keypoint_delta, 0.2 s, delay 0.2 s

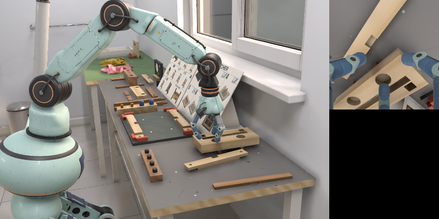R 138 495 1164, 0 100 1, -53 -1 85, 58, tips 0 -37 147, 31 19 146, -31 18 146. Base. Camera 585, -1 32 95, 100 5 0

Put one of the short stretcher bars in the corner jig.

R512527465492500491506500509i500500500m501501500
